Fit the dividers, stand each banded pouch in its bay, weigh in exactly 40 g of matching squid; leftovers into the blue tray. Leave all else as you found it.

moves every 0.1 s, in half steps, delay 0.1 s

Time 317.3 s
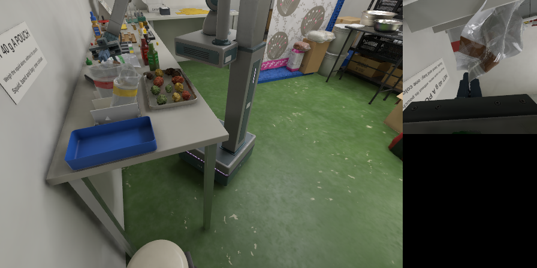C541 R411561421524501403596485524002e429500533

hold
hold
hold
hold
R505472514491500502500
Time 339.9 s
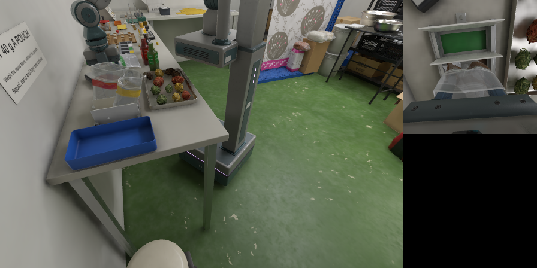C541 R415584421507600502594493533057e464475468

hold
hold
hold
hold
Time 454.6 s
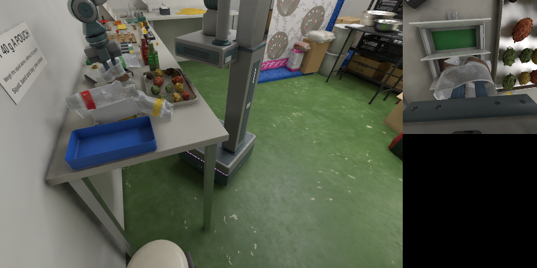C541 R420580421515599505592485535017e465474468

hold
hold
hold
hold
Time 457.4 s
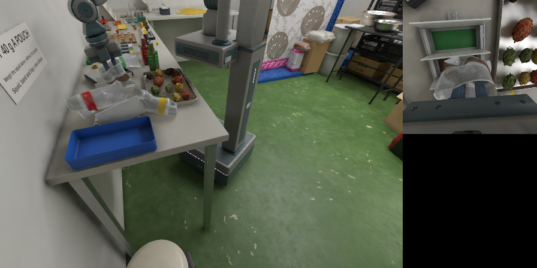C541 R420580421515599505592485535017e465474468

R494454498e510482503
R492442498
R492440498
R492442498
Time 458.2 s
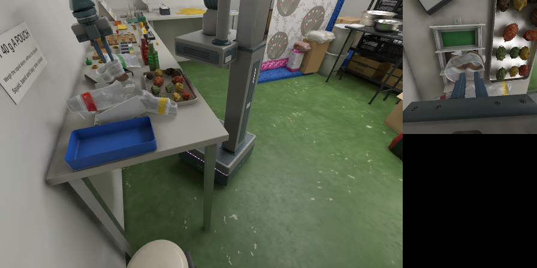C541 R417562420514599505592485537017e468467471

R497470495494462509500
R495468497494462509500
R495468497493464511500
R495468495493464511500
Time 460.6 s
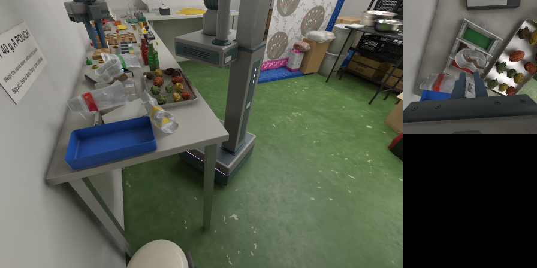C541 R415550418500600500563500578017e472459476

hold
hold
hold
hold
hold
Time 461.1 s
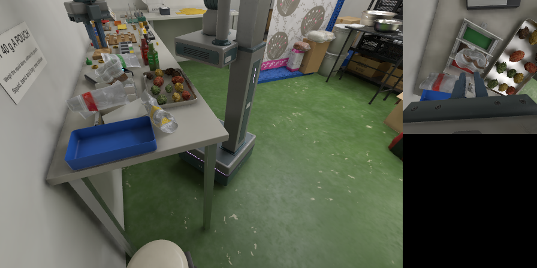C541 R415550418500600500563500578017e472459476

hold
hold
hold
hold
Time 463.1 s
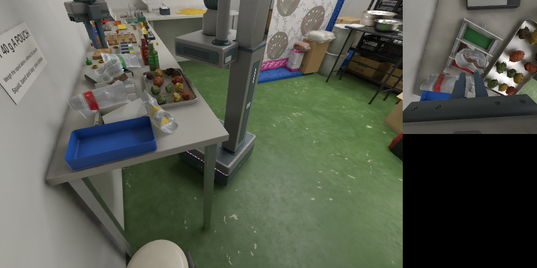C541 R415550418500600500563500578017e472459476

hold
hold
hold
hold
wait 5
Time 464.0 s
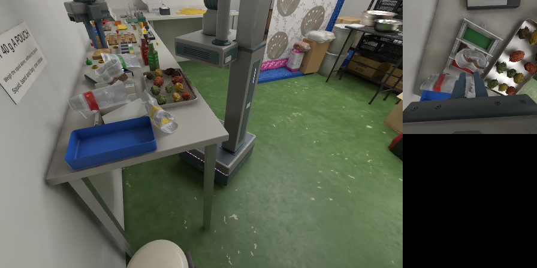C541 R415550418500600500563500578017e472459476

hold
hold
hold
hold
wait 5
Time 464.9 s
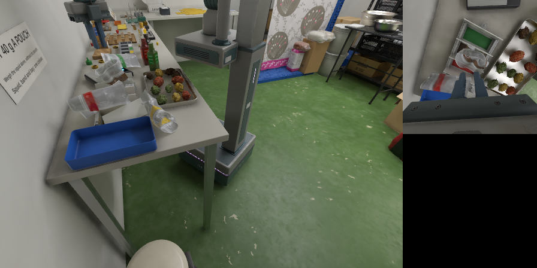C541 R415550418500600500563500578017e472459476

hold
hold
hold
hold
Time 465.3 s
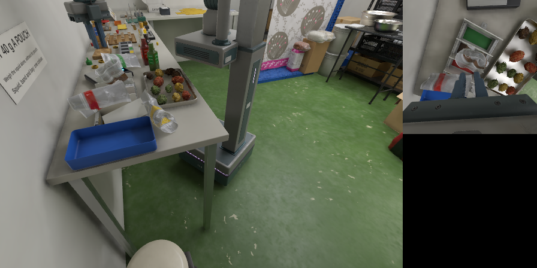C541 R415550418500600500563500578017e472459476

hold
hold
hold
hold
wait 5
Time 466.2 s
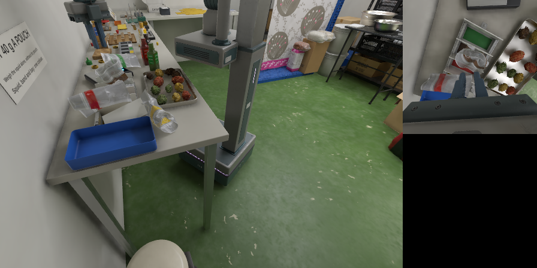C541 R415550418500600500563500578017e472459476

hold
hold
hold
hold
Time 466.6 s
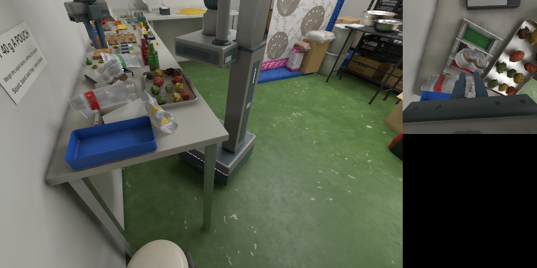C541 R415550418500600500563500578017e472459476

hold
hold
hold
hold
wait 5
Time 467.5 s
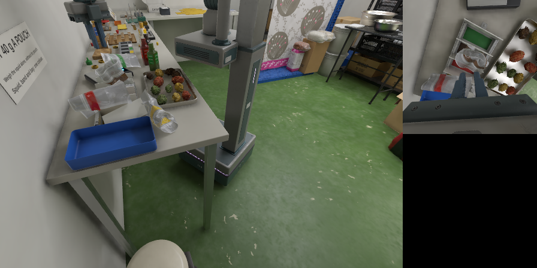C541 R415550418500600500563500578017e472459476

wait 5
R499500502
R497500503 B499500501
R497500505 B499500503
R494500507500502500500 B498500504
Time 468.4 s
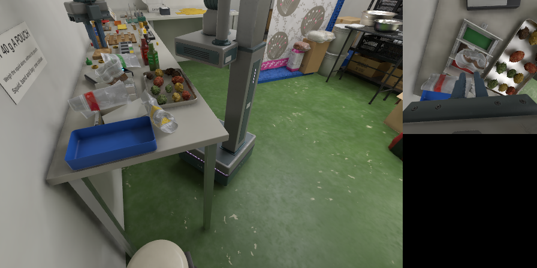C541 R415550418500600500563500578017e472459476

R494500509 B497500506
R489500511 B496500508
R488500513500502500500 B495500510
R483498516 B494500511
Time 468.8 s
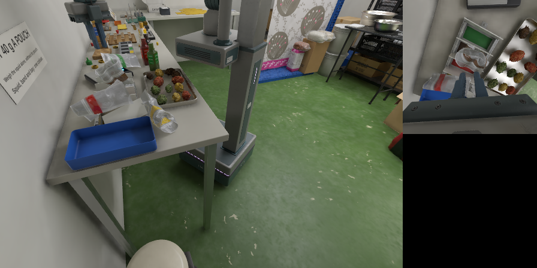C541 R416550417500600500562500578017e473459475

R478498521500504500500 B493500512
R474500526500504500500 B492500513
R470500531500504500500 B492500514
R469500532500504500500 B491500515
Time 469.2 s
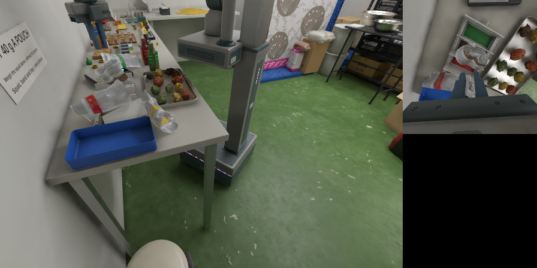C541 R417550416500600500561500579017e475459474

R466500535500506500500 B491500517
R465500537500506500500 B490500518
R461500539500506500500 B489500519
R457498542500506500500 B488500520
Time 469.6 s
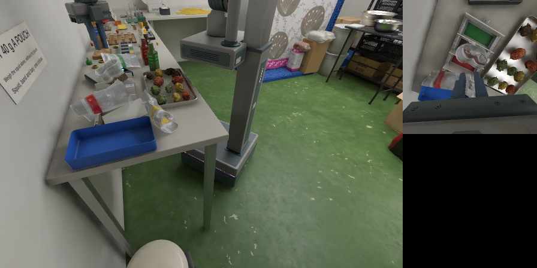C541 R417550415500600500560500580017e476459472

R453500544500508500500 B488500521
R452500546500508500500 B488500522
R449500550500508500500e481504514 B487500523
R449498552500508500500 B486500524
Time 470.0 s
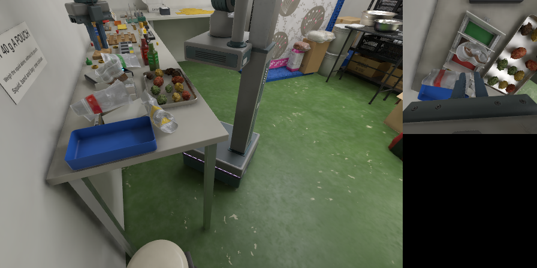C541 R418550414500600500560500580017e478460469

R448500553500510500500 B486500525
R446500554500510500500 B486500525
R441500558500510500500 B485500525
R441498558500510500500 B485500526
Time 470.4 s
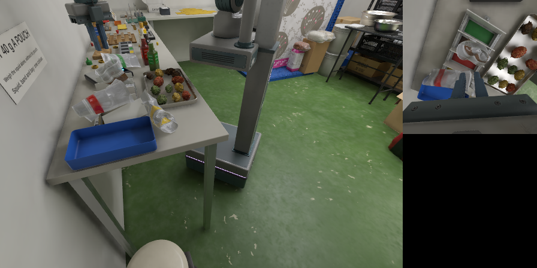C541 R418550413501600500560500580017e481461466

R441500559500510500500 B485500527
R440500558500510500500 B485500527
R439500561500510500500 B485500527
R439500561502510501500 B485500527
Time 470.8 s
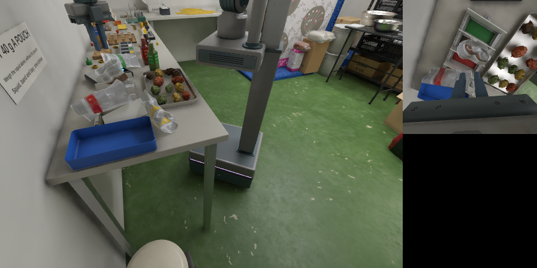C541 R418550412501600500560500580017e484462463

R437498562501510503500e474512519 B485499527
R438500562500510500500e473514518 B484500526
R440500563500510500500 B484500526
R437500563500510500500 B485500526
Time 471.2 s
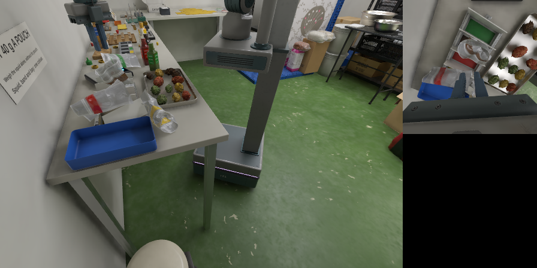C541 R419550412500600500559500581017e487465460

R440498560500510500500 B486499527
R442500559500510500500 B486499526
R442500559500510500500 B485500524
R440500562499512502500 B486500523
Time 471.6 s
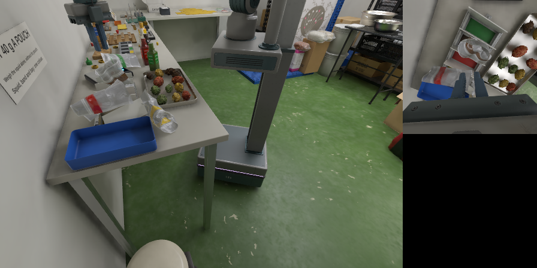C541 R419550411501600500559500581017e489468458

R442500561500512500500 B486500523
R445500556500510500500 B487500524
R450500552500508500500 B487500522
R452500551500508500500 B488500521
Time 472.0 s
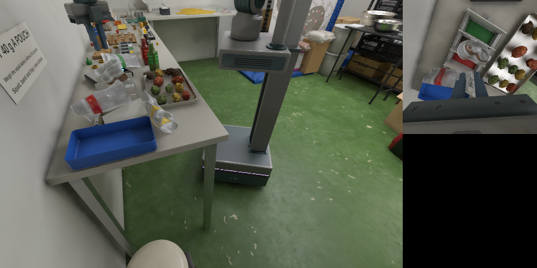C541 R418550412501600500560500580017e491472457

R451500553500508500500 B489500519
R452500551501508501500 B490500518
R457500547501508501500 B490500517
R459500544500508500500 B490500517
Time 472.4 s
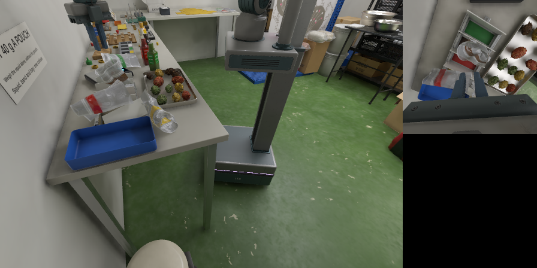C541 R417550413500600500560500580017e492475456

R461498541500508500500 B491500515
R465500539500506500500 B492500514
R468500536500506500500 B493500512
R472500535500506500500 B494500511
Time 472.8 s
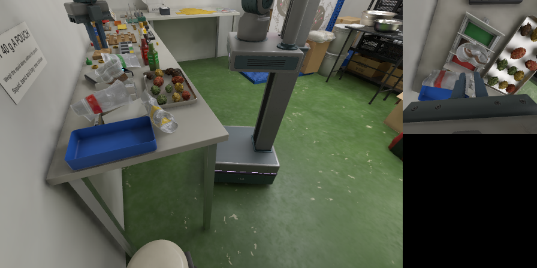C541 R417550414500600500561500580017e493479456

R473500530500506500500 B494500509
R476500528 B495500508
R481500524500504500500 B496500507
R485500520500504500500 B497500505
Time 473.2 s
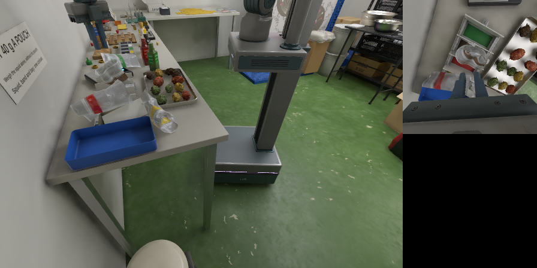C541 R416550416500600500561500579017e493482456

R488502517 B498500503
R491500515500502500500
R493498513 B500500501
R495500509500502500500
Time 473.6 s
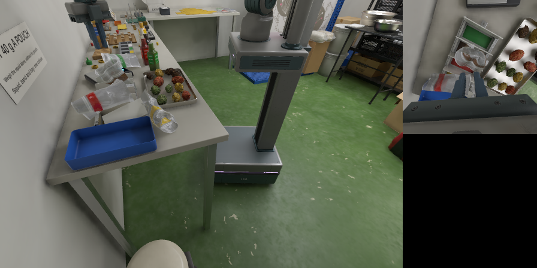C541 R415550417501600500562500578017e493483457

R498500507 B500500501
R499498506 B500500502
R499498506 B501500503
R501500504500502500500 B501500505
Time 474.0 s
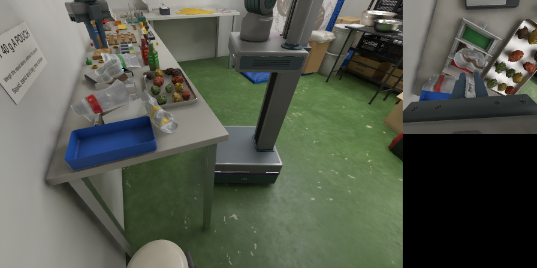C541 R415550418501600500562500578017e493483458

R499500506 B501500506
R499500508 B501500506
R499500511500502500500e504494499 B502500507
R497500515e504494499 B502500508
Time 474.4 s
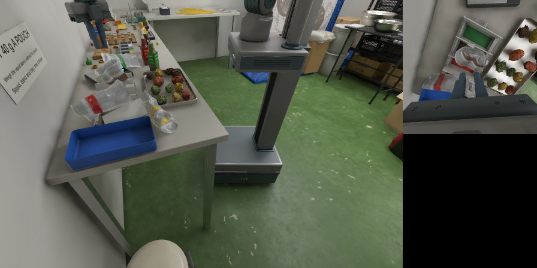C541 R416550417501600500562500578017e493482457

R496500515500502500500 B502500509
R496500518500502500500 B502500509
R494498522500504500500 B502500510
R492498523500504500500 B503500511
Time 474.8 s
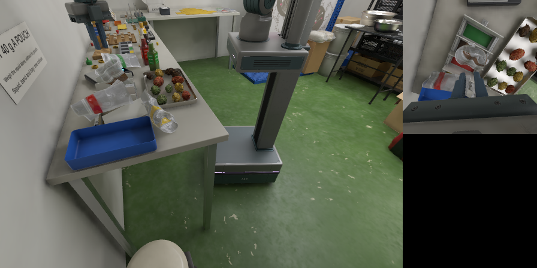C541 R416550416501600500561500579017e494481455

R493500522500504500500 B503500512
R494500523500504500500 B503500513
R493500529500506500500 B503500514
R492498532 B503500515
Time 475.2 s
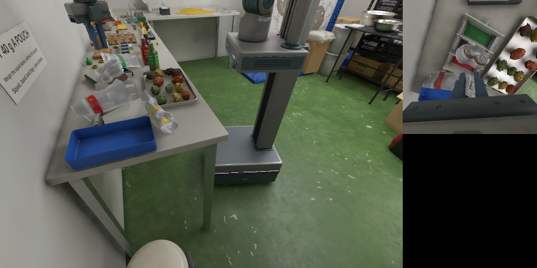C541 R417550415501600500561500579017e494479454

R492500532500504500500 B503500515
R490500533500506500500 B504500516
R489500535500508500500 B504500517
R488500538500506500500 B504500518
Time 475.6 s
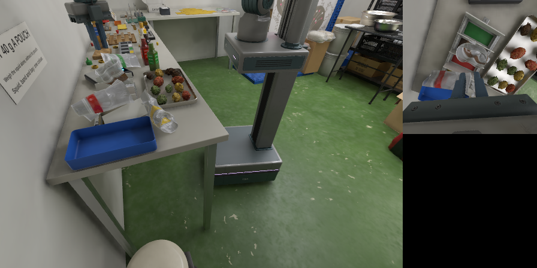C541 R417550414501600500561500579017e494476454

R489500539500506500500 B504500518
R489498541501506502500 B504500518
R487500542500508500500 B504500519
R487500543500508500500 B505500520
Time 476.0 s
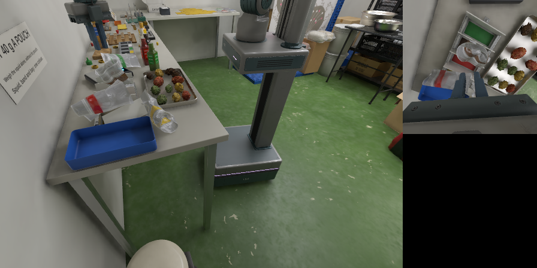C541 R417550414500600500560500580017e494474453

R487500543500508500500 B505500521
R487500545500508500500 B505500521
R487500546500508500500 B505500522
R486498551500508500500 B505500523
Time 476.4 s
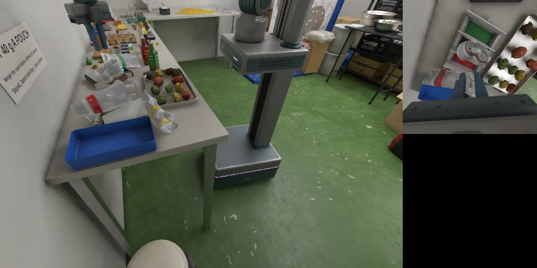C541 R418550413500600500560500580017e494472451

R484500551500508500500 B505500523
R484500553500508500500 B505500523
R484498554500510500500 B506500524
R483500554500510500500e498490516 B506500524
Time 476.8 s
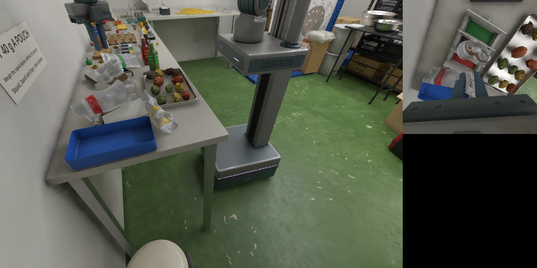C541 R418550413500600499560500580017e494469451

R482500554500510500500 B506500525
R482500555500508500500 B505500525
R481498557500510500500 B505500526
R483500560500510500500 B506500525
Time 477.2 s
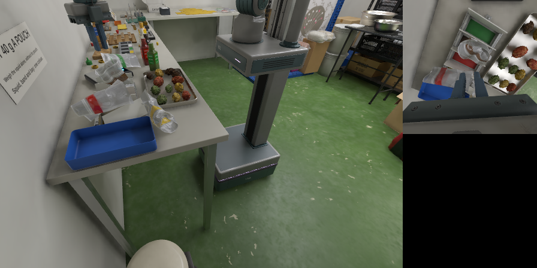C541 R418550412500600499559500580017e494467448

R482500560500510500500 B506500526
R479500560502510499500 B506500526
R480500559502510499500 B506500527
R481500560500510500500 B506500527
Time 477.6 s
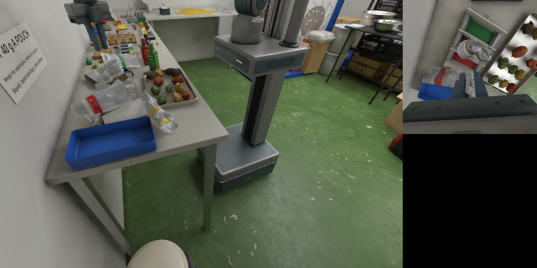C541 R418550412500600499560500580017e494464447

R481500562500510500500 B506500527
R480498563500510500500 B506500527
R481498562500510500500 B507500527
R479500562500512500500e495490519 B507500527
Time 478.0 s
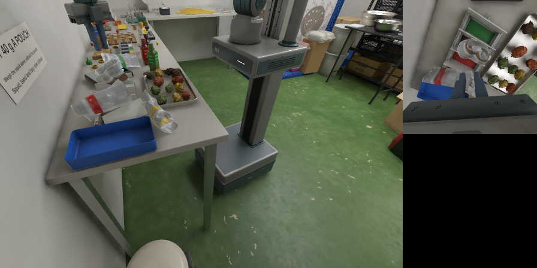C541 R418550412501600500559500581017e494462446

R481502563500512500500 B506500527
R479500563500510500500 B506500527
R480498564500510500500 B506500527
R479498564500512500500 B506500527
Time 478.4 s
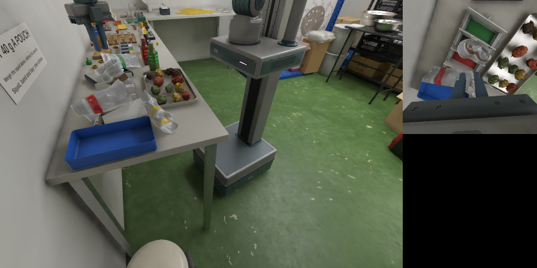C541 R419550412501600499559500581017e494460443

R480502563500512500500 B506500527
R481500563500510500500 B506500528
R479500563502510500500 B507500527
R480500562502510500500 B506500527
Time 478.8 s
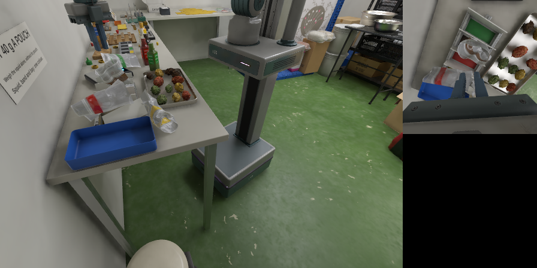C541 R418550412501600499559500581017e494458442

R479500564500510500500 B506500526
R480498563500510500500e493494520 B506500527
R479498563500512500500 B506500526
R480500559500510500500 B506500526
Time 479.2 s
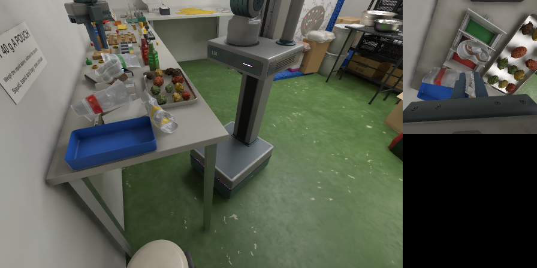C541 R418550412501600500559500581017e494457440

R480500560500510500500 B506500525
R481500562500510500500 B506500525
R480500560500512500500 B506500525
R481500558500510500500 B506500525
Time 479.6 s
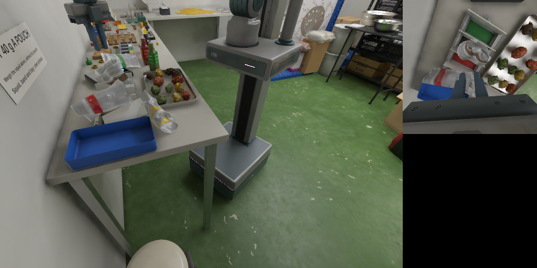C541 R418550413501600500559500580017e494456438

R480500558500510500500 B505500524
R480500555500510500500 B505500524
R481500555500510500500 B505500523
R482500555502510500500 B506500523
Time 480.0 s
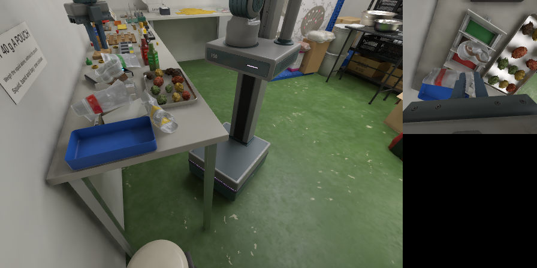C541 R418550413501600499560500580017e494455437

R483500554502508500500e493498513 B505500522
R483500553500508500500e495498513 B505500521
R484500552500508500500 B505500521
R483500551500510500500 B505500520
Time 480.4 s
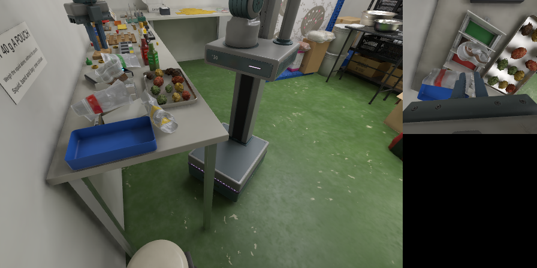C541 R417550413501600500560500580017e494454434

R484500547500508500500 B504500520
R485500548500508500500 B504500519
R484498547500508500500 B504500518
R485500543500508500500 B504500518
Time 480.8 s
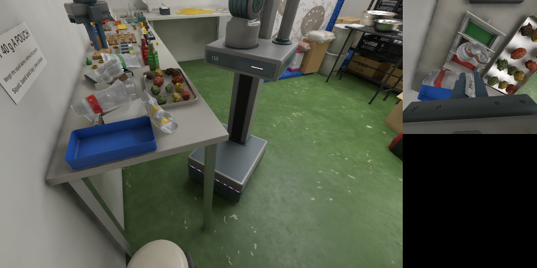C541 R417550414501600500560500580017e494454433

R485500541500508500500 B504500517
R487498540500508500500 B504500517
R487498540500506500500 B504500515
R487500538500506500500 B504500515
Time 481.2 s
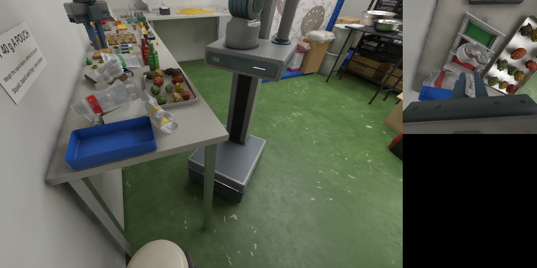C541 R417550414501600500561500579017e494453432

R488500538500506500500 B503500514
R490500535500506500500 B503500513
R490500533500506500500 B503500512
R491500531500506500500 B503500511
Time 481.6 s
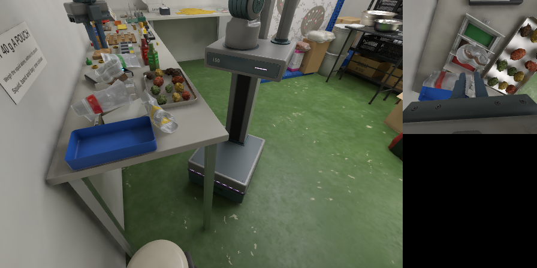C541 R416550415501600499561500579017e493453431

R490502526500504500500 B502500511
R492500527500504500500 B502500510
R492500525500504500500 B502500509
R491500522502504501500 B502500508
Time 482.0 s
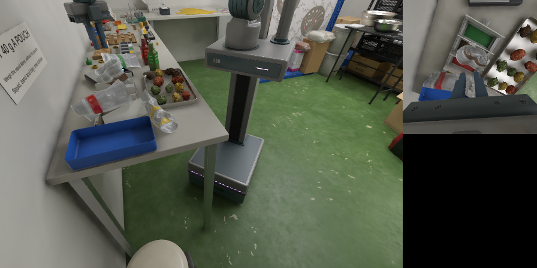C541 R416550416501600499561500579017e493453431

R492500521502504501500 B502500507
R495500520500504500500 B502500507
R495500518 B501500506
R494500515500502500500 B501500505
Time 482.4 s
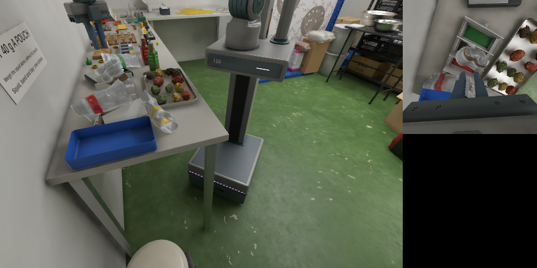C541 R415550417500600500562500579017e493453430

R495498513500504500500 B501500503
R494498511e500502496 B501500502
R496500507 B500500502
R497500505
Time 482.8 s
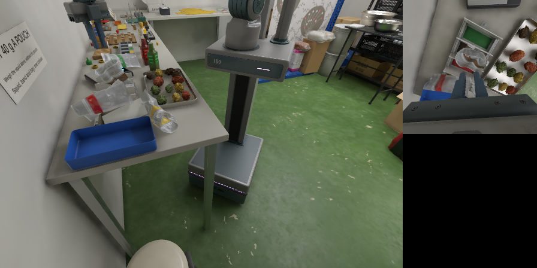C541 R415550418500600500563500578017e493453430

R499500506
R499500506500502500500
hold
hold
